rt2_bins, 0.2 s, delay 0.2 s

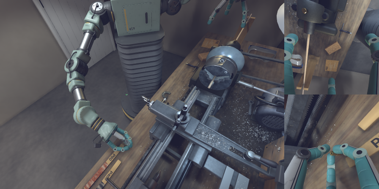R 741 -150 887, 54 71 -46, -27 -37 -89, 9, tips 0 -13 147, 10 6 144, -12 6 145. L 326 409 1190, 0 0 -100, 0 -100 0, 142, tips 0 82 147, 71 -41 147, -71 -41 147. Camera 960 -76 1508, -63 4 -78, 15 99 -7

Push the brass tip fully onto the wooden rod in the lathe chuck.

0 128 128 143 131 139 124 245 128 128 128 128 128 128 128 128 128 128 128 128 128 128 128 0 128 128 128 128 128 128 128 128 128
